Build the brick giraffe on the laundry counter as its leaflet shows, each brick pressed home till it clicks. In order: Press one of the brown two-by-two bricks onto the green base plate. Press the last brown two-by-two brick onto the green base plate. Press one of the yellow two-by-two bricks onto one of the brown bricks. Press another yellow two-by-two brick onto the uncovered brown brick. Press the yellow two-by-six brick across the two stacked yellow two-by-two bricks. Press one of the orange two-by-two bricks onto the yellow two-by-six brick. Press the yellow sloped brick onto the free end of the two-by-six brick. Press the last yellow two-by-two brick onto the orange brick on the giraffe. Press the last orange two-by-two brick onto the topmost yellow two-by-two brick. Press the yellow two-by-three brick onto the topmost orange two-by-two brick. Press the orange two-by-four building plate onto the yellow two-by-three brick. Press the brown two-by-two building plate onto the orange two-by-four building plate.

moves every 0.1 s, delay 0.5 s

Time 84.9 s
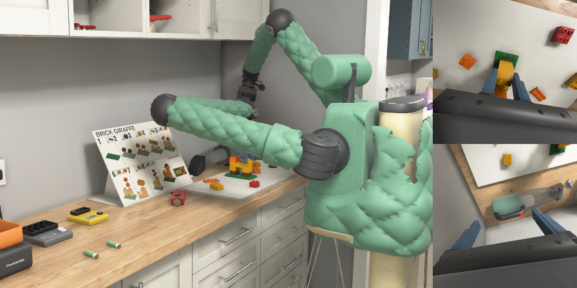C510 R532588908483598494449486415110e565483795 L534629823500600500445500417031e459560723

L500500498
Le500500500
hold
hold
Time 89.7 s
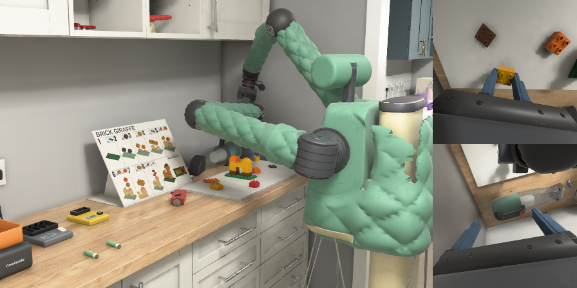C510 R532588908483598494449486415110e565483794 L544635874500600500431500427031e486569765

L477483458499494500500e477494462
L479485461500495500500e479496463
L481487465500496500500e483498468
L484491470499497500500e486500473
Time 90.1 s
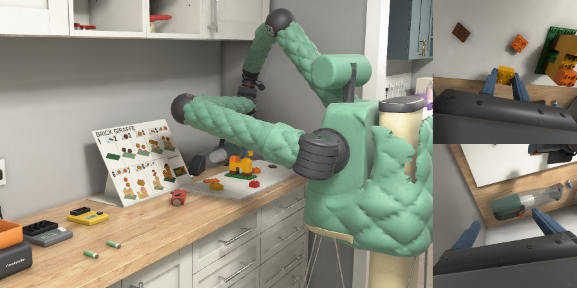C510 R532587907483598494449486415110e565483795 L535627858500600501436500423031e475562750

L487496475499498500500e488504478
L492501484500499500500e492505486
L495503491e495507493
L498503495
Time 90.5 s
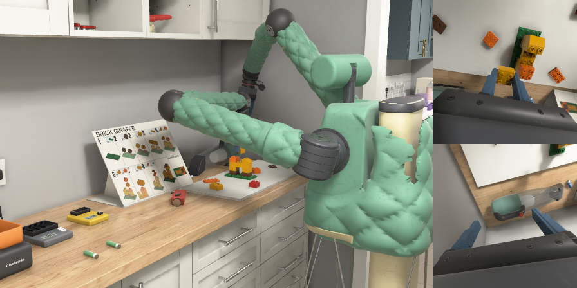C510 R532587907483598494449486415110e565483795 L525620841500600501443501418031e465557733

hold
hold
hold
L499502498501500492500
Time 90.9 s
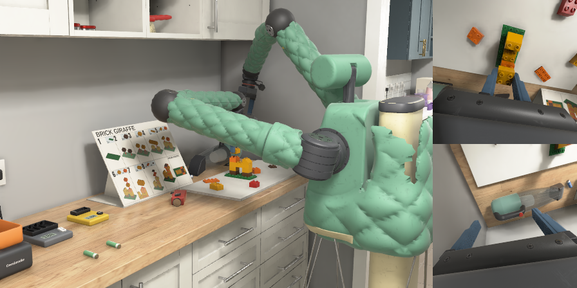C510 R532587907483598494449486415110e565483795 L520620833500600501445500417031e461556723

L498505498503500485500
L498505498503500488500
L502501499501500496500
L505500500499500507500
L505502500497500514500
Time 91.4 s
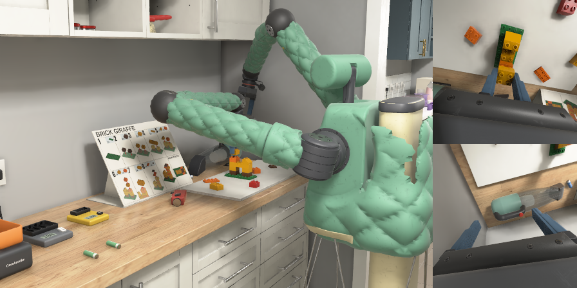C510 R532587907483598494449486415110e565483795 L520620832500600500445500417031e460557722

L503506500498500512500
L502510500499500505500
L499511498
hold
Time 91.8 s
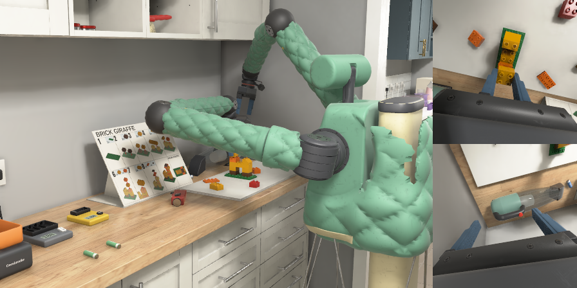C510 R532587907484598494449487415110e565483795 L519622832514599503445510417031e456565718

hold
hold
L499504498
L499500498500500500519
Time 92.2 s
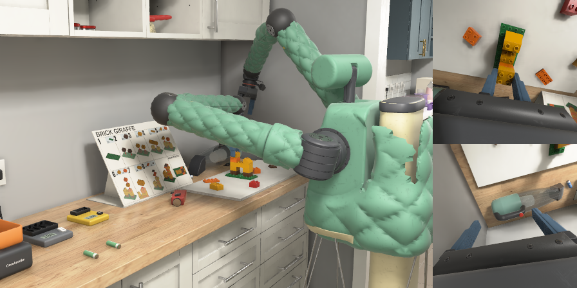C510 R533587907483598494449486415110e565483795 L521624832499600500445500417031e460559723

hold
hold
L500499498
L501495499e501499502
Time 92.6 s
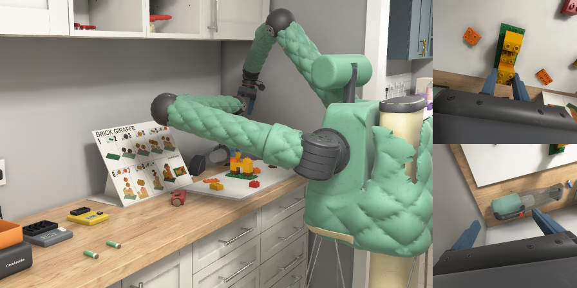C510 R532587907483598494449486415110e565483795 L521624832500600500445500417031e460560723

L501486499
L503477500500502500500
L512470505500508500500
L523470512500514500500
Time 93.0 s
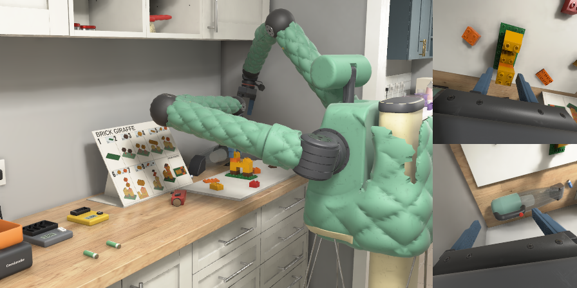C510 R532588908483598494449486415110e565483795 L520624832500600500445500417050e459560722

L534483518500517500500
L539501521500517500500e517505535
L537520520500517500500
L528532515500516500500
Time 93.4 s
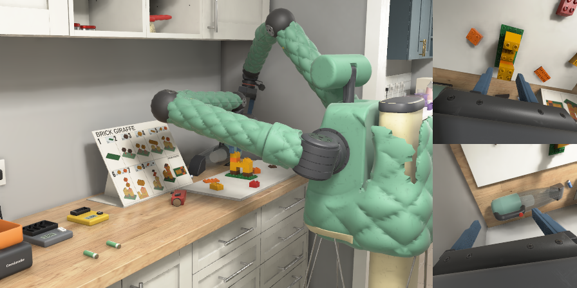C510 R532587907483598494449486415110e565483795 L521618833500600500443500418050e460556722

L520538509500516500500
L513536506501514500500
L509531503501511500500
L507525502500508500500e502518509
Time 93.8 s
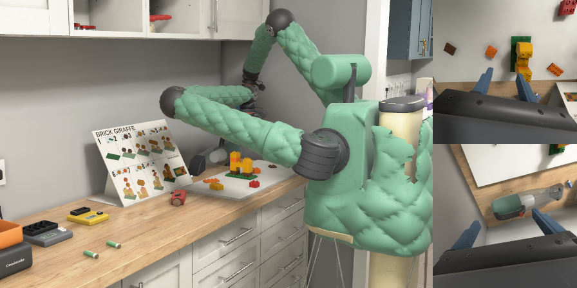C510 R532587908483598494449486415110e565483795 L535614841500600500425500434050e466554733

L505517501500504500500
L503511500
L501505499
hold
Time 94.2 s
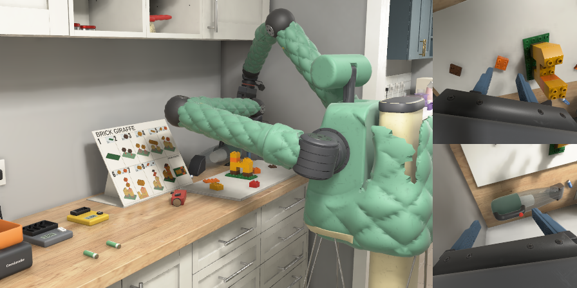C510 R532588907483598494449486415110e565483795 L543630845500600500413500451050e470563743

hold
hold
L500507499
L500516499
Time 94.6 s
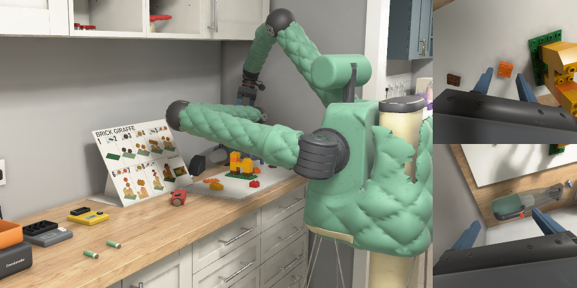C510 R533587908483598494449486415110e565483795 L545637846500600500410500456050e470568746

L500518498
L500513498
L500506499
hold
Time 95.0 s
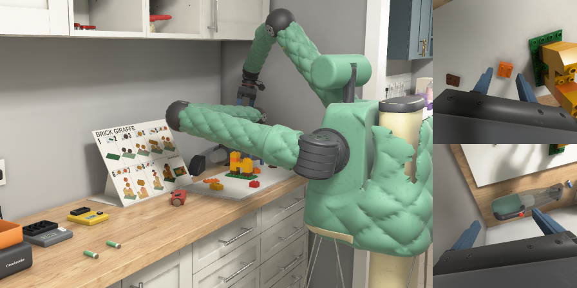C510 R532587907483598494449486415110e565483795 L544637846500600500410500456050e470568746

hold
L501498498501500500473
hold
L500499499500500500500
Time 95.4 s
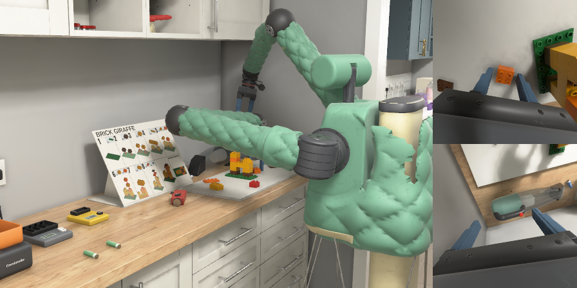C510 R532588908483598494449486415110e565483795 L544644846500600500410500456050e470572746

L500499499
L500497499
L500485498500498500492
L498471497500496500500e500488497
L492459494500490500500e498479491
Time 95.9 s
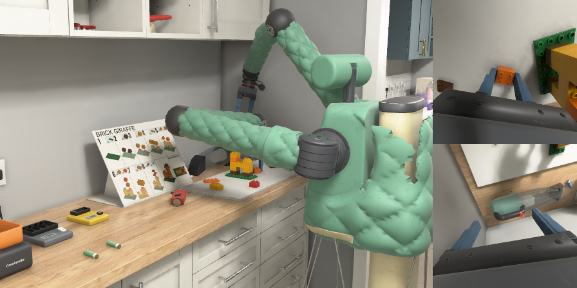C510 R532587907483598494449486415110e565483795 L544644846500600501410500456031e470572746

L486451490500484500500e494475483
L480449486500480500500e492475478
L475452484500480500500e490477474
L471462481500481500500
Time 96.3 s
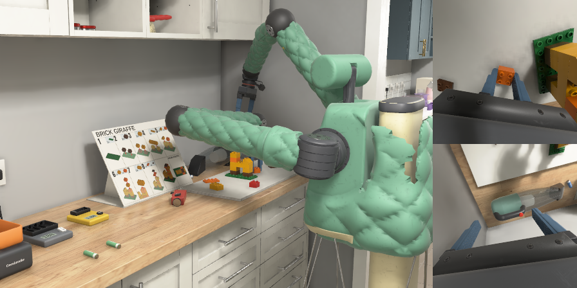C510 R532588908483598494449486415110e565483795 L544642846500600500411500455030e470572746

L467471479500482500500
L468486480500484500500
L474498483500488500500
L484507489
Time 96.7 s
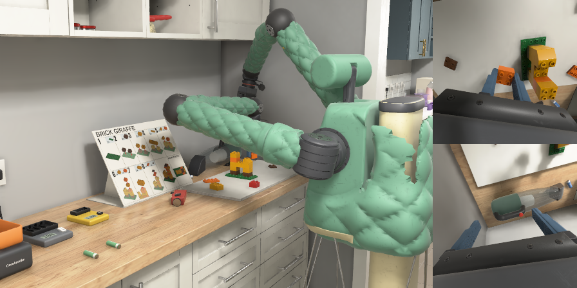C510 R532587907483598494449486415110e565483795 L539624843500600500422500438030e468560739

L491508494500498500500
L498506497
hold
hold
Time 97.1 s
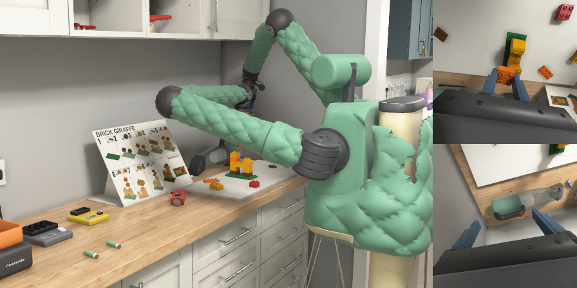C510 R532587907483598494449486415110e565483795 L526612835500600501440500420030e463553726

hold
L500501497508500502500e494503488
L501504496515500503500
L501502497512500502500
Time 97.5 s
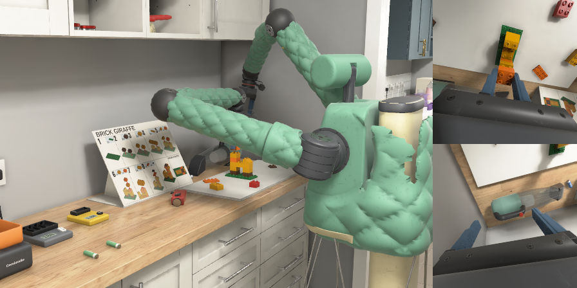C510 R532588908483598494449486415110e565483795 L521616832500600500445500417030e460555722

L500500500503500500500
L500500503493500499500
L501503503486500498500
L501507501489500498500
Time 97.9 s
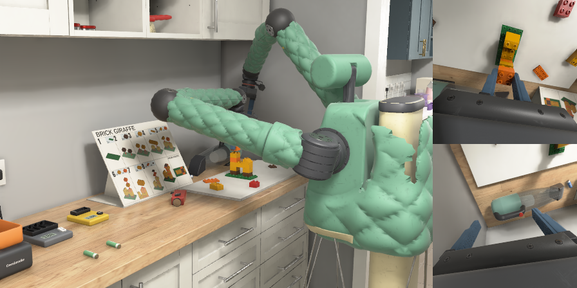C510 R532588908483598494449486415110e565483795 L521616832499600504445503417030e460555720

L501511499
L500510497500500500500
hold
L500508498
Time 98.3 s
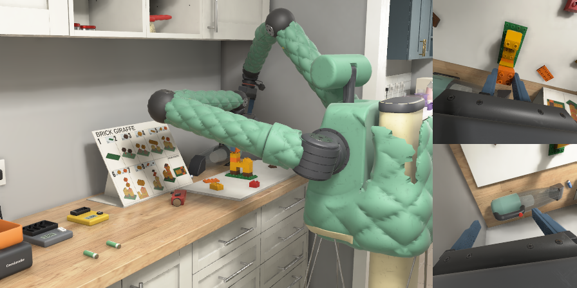C510 R532587907483598494449487415110e565483795 L521617832498599510445508417030e459556718

hold
L500507498
L500503498
L500500498500500500520
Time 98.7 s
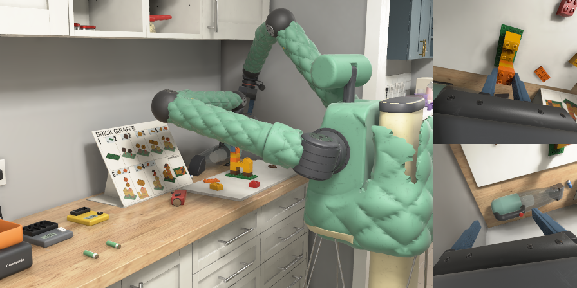C510 R533587907483598494449486415110e565483795 L521619833500600501445500417030e460557722

L500499498
hold
hold
L501495498
L501486497500501500500
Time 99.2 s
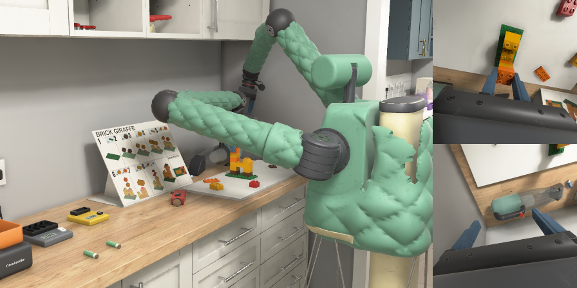C510 R532588907483598494449486415110e565483795 L521619833500600500445500417030e460557723

L499478494e500492495
L494475480500503500500e495490481
L489478465500505500500
L486490454500505500500
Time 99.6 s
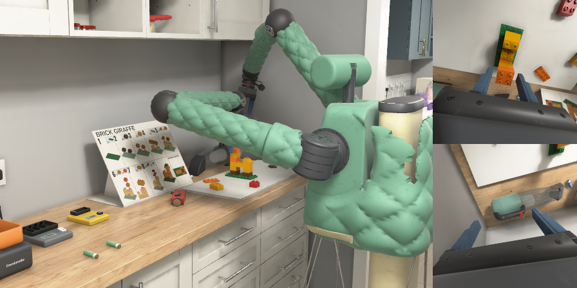C510 R532588908483598494449486415110e565483795 L521619833500600500445500417050e460557722

L485502451500505500500
L486513453500506500500e484514457
L486519454500506500500e485517457
L487523456499506500500e486520458
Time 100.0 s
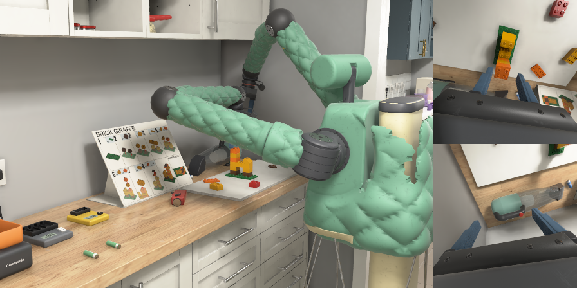C510 R532588908483598494449486415110e565483795 L520612830500600500443500418050e460553719

L487524456499505500500e487522457
L487524456500505500500e490521457
L487524456500506500500e492520456
L488523461500505500500
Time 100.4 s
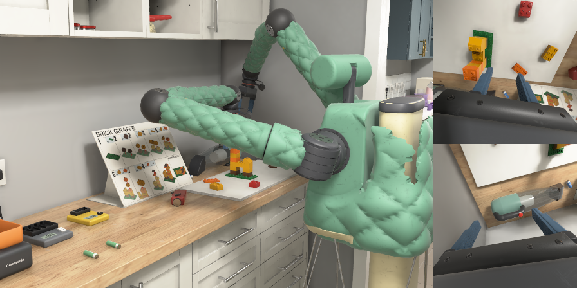C510 R532587907483598494449486415110e565483795 L513612810500600501437500423050e453554700

L490522466499504500500
L492519473499504500500
L495517480
L497513488
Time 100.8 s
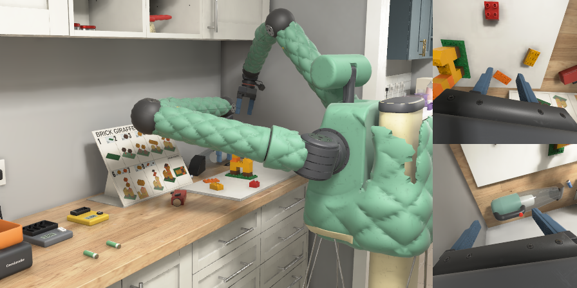C510 R532587907483598494449486415110e565483795 L508622792500600501431500428050e449561681

L499510494500501500500
L501505498
L501501500
hold
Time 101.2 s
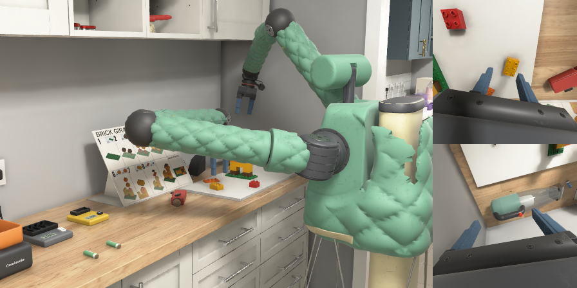C510 R532587907483598494449487415110e565483795 L503632777500600500426500433050e447568666

hold
hold
hold
L502499501
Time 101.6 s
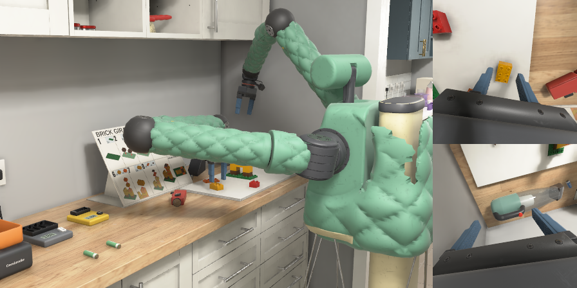C510 R532587907483598494449487415110e565483795 L502637774500600501425501434050e446571662

hold
L502499501
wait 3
L502507500
L501515501
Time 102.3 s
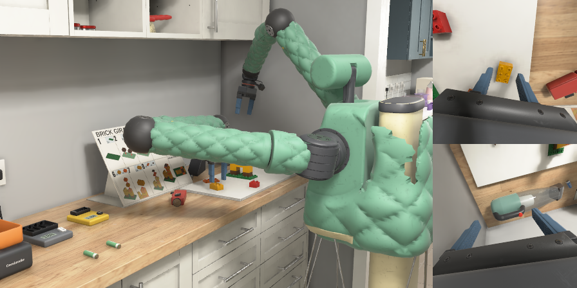C510 R532587907483598494449487415110e565483795 L502637774500600500425500434050e446571662

L501518501
L501514500e500507505
L502507500e500503504
Le500503503
hold
L501498500500500501473
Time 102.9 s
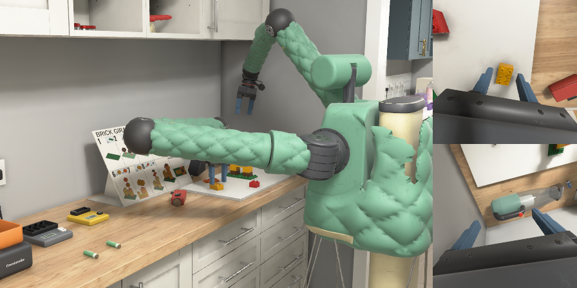C510 R532587907483598494449487415110e565483795 L502640774500600500425500434050e446573662

hold
L501499500
hold
L501497500
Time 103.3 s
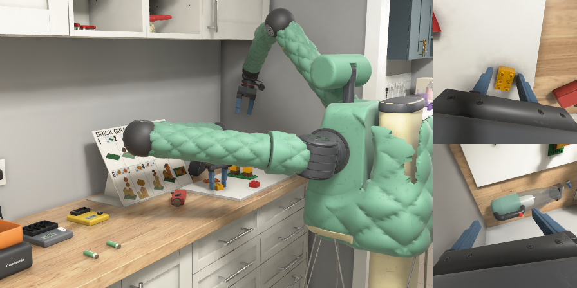C510 R532587907483598494449487415110e565483795 L502644774500600500425500434050e446575663

L502488501500499500492
L503476504
L506467515500497500500
L510463528500495500500
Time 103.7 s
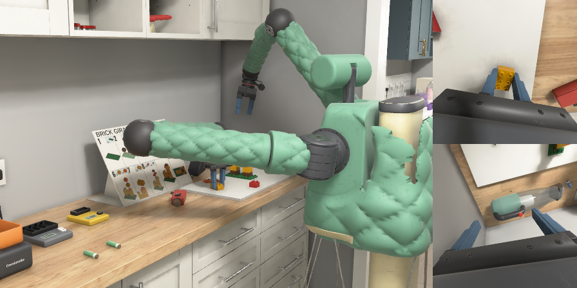C510 R532587907483598494449487415110e565483795 L502644774499600500425500434031e446574663

L514466538500494500500e504481542
L515470543500495500500e505483546
L516473544500495500500e507485548
L516474544500494500500e508487547
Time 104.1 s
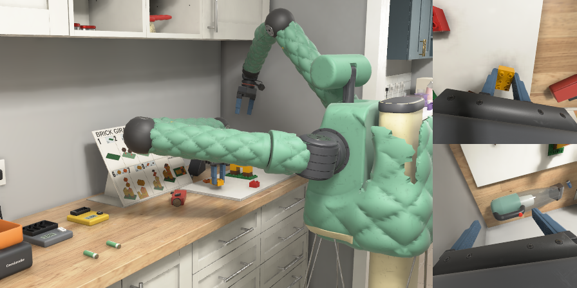C510 R532587907484598494449487415110e565483795 L502638776499600500425500433030e446572664

L515474543500494500500e510488546
L516473544501494500500e512488545
L516474544501494500500e514489545
L515476543501494500500e515490543
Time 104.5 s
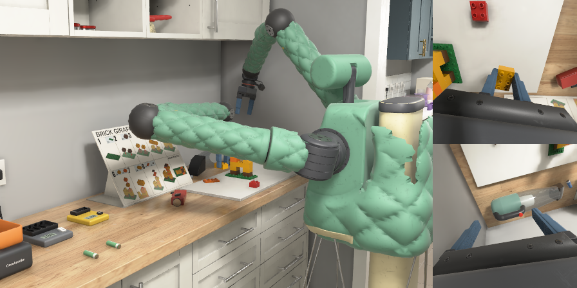C510 R532587907483598494449487415110e565483795 L507625792500600500431500428030e448564679

L514479542500495500500e515492542
L513485538501496500500e514497538
L511493531501496500500e511502531
L509501523501497500500e509505525
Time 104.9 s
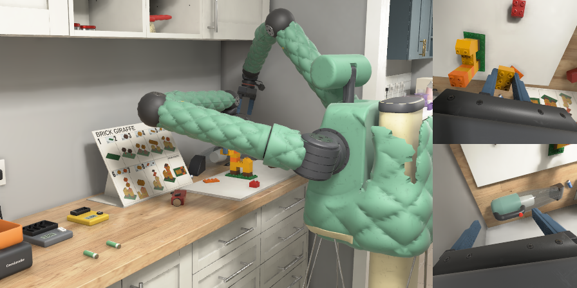C510 R532587907483598494449487415110e565483795 L514615810500600500438500422030e452556698

L505506513
L503508505
L501505501
hold
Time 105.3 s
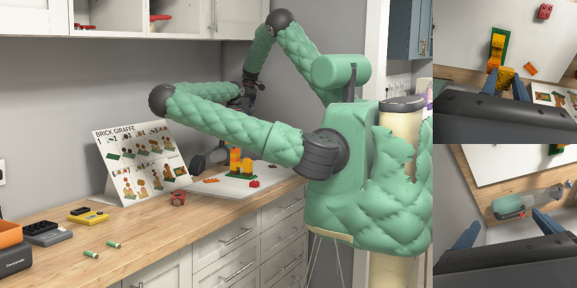C510 R532588908483598494449486415110e565483795 L519607828500600500443500418030e459551715

hold
hold
hold
L500499498
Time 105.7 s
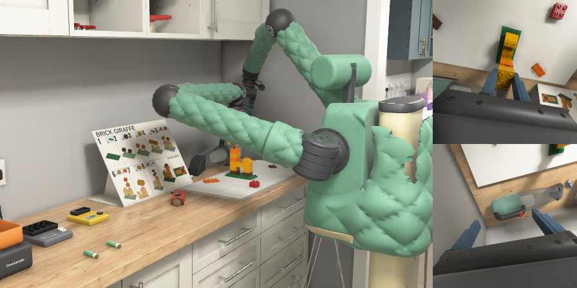C510 R532587907483598494449486415110e565483795 L521610833500600500445500417030e461552722

L499499496
hold
hold
hold
hold
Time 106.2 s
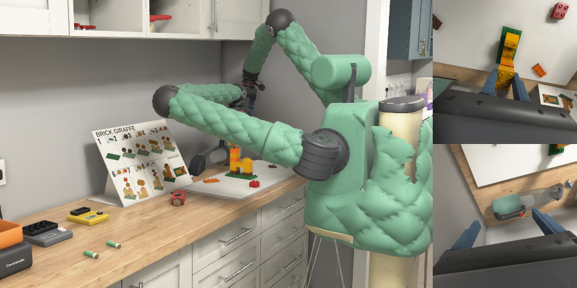C510 R532587908483598494449486415110e565483795 L521611833500600500445500417030e462552722

L501501498508500502500
L501503496515500503500
L500502497512501502500
L500500500503501501500
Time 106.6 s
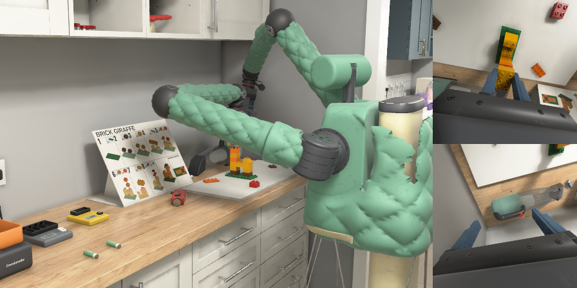C510 R532587907483598494449486415110e565483795 L521611833500600500445500417030e461552722

L501500503492500499500
L501502502486500497500
L500507501489500498500
L500511499495500499500
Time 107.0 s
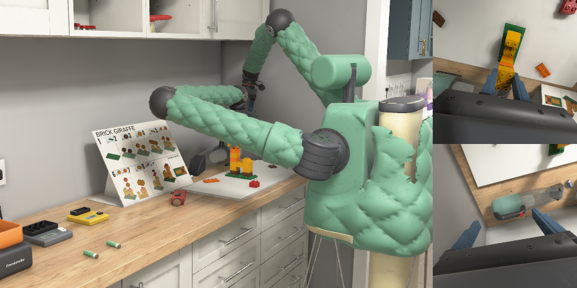C510 R532588907483598494449486415110e565483795 L521612832497599513445509417030e459553717

L500511498
L500511498
hold
hold
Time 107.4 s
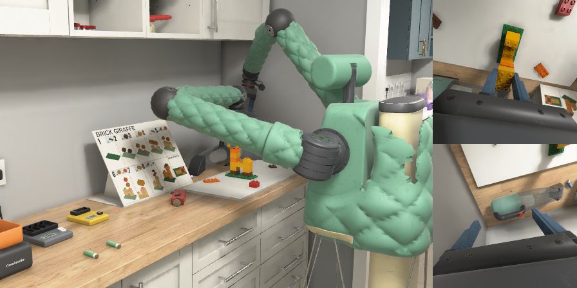C510 R532588908483598494449486415110e565483795 L521613833500600502444502417030e460554721

L500514498
L500517498
hold
hold
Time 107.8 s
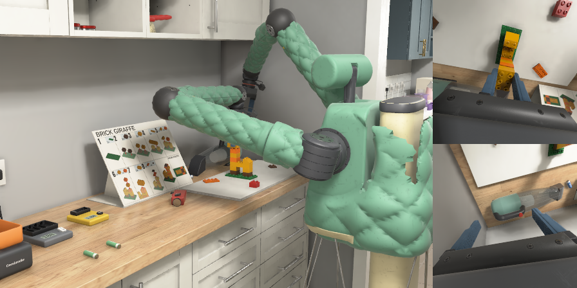C510 R532587907483598494449486415110e565483795 L521613833499600500444500417030e461554723

hold
L500520499
L500522499
hold
hold
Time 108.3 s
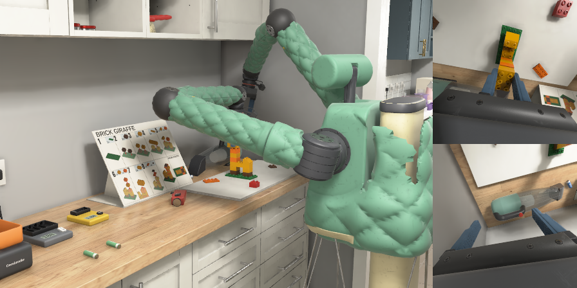C510 R532587907483598494449486415110e565483796 L521613833500600501444501417031e461555723

L500510498e499504500
L500499498
L500493498
L501490497
L502490496
